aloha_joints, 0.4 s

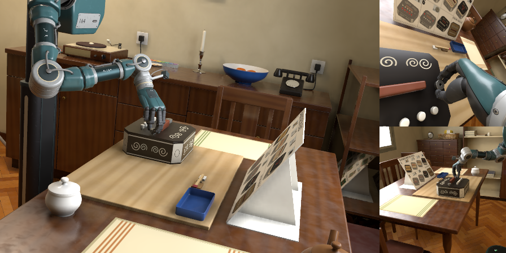R joints 28 30 -55 112 3 -98 82, 488 -91 880, 1 0 -100, 88 -47 1, 21, tips 14 26 125, 24 62 126, 7 62 126, -10 40 66, -21 39 59. Torso joints 787. Base. Camera 1134 -1366 1321, -36 89 -28, 90 41 13
[0.493, 0.521, -0.963, 1.949, 0.048, -1.702, 1.423, 0.22, 0.014, 0.026, 0.125, 0.024, 0.062, 0.126, 0.007, 0.062, 0.126, -0.010, 0.040, 0.066, -0.021, 0.039, 0.059, 0.787, 0.000, 0.000, 0.000]

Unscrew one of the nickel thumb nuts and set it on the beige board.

[0.504, 0.547, -0.982, 1.961, 0.073, -1.661, 1.374, 0.03, 0.016, 0.045, 0.120, 0.022, 0.052, 0.123, 0.006, 0.054, 0.122, -0.010, 0.040, 0.063, -0.021, 0.039, 0.056, 0.787, 0.000, 0.000, 0.000]
